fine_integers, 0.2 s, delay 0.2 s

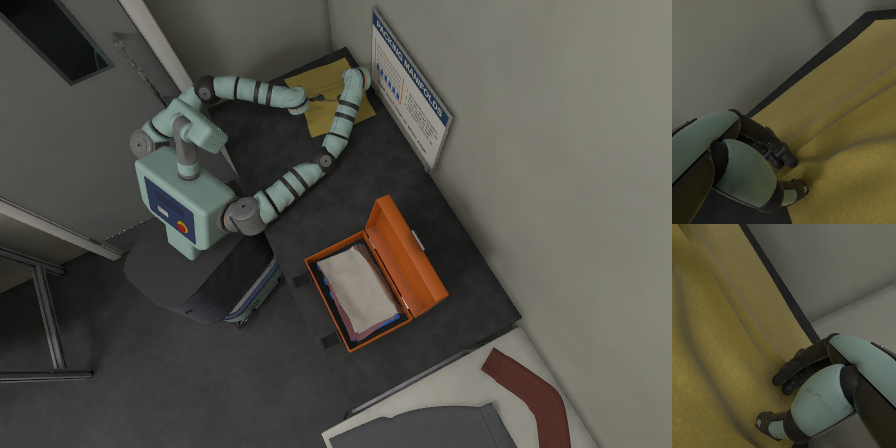R 799 -179 13, 18 -4 -98, 49 87 5, 27, tips 12 19 104, 17 59 106, 4 59 105. L 647 -75 13, 18 -6 -98, -50 -86 -4, 18, tips 13 -27 104, 17 -52 104, 3 -62 105. Base. Camera 18 -810 1319, 22 25 -94, 60 -80 -7
79892,-17890,1344,7631,28586,63,2711,1186,1934,10433,1742,5903,10565,353,5906,10517,64744,-7510,1313,30079,-8182,3015,1768,1305,-2690,10404,1726,-5195,10437,348,-6242,10464,0,0,0

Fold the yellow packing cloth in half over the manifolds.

79941,-18162,881,7662,28658,-8,0,1533,4900,9348,1693,3788,9876,354,4816,10130,64730,-7602,944,30065,-8140,2949,1252,1333,-3391,10190,1776,-4922,10391,355,-5979,10533,-1,-3,-2
